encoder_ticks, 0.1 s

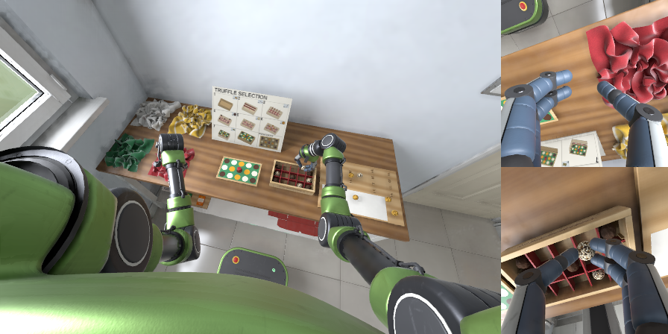R joints -2 23 69 37 -81 105, 622 -138 879, -1 -3 -100, -26 -96 3, 13, tips 0 -16 145, 12 15 146, -12 15 147. L joints 26 1 108 -26 -78 -140, 452 451 942, 0 0 -100, 39 92 0, 32, tips 0 25 145, 12 -24 146, -12 -24 147. Torso joints 720. Base. Camera 99 16 1709, 48 11 -87, 23 -97 0
2022,2307,2836,2465,1128,3243,13,0,-16,145,12,15,146,-12,15,147,2340,2059,3282,1755,1156,452,32,0,25,145,12,-24,146,-12,-24,147,720,0,0,2048

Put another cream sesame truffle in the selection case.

2023,2309,2798,2469,1157,3220,0,0,-9,143,12,11,145,-12,6,144,2340,2059,3282,1755,1156,452,32,0,25,145,12,-23,146,-12,-24,147,720,0,0,2048
